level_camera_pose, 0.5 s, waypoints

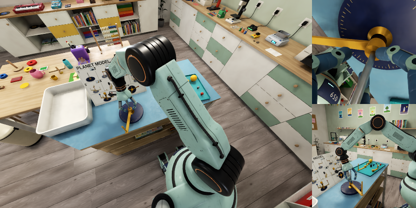R -182 619 342, 14 93 -33, 60 19 78, 39, tips 0 -28 146, 23 14 146, -24 14 146. Base. Camera 705, 0 86 52, 100 0 0
R454655335514593467560519578039t500500500i500500500m500500500 B500500500

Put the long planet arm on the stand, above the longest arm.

R454650337514593466561519577043t500499500i502501500m499501500
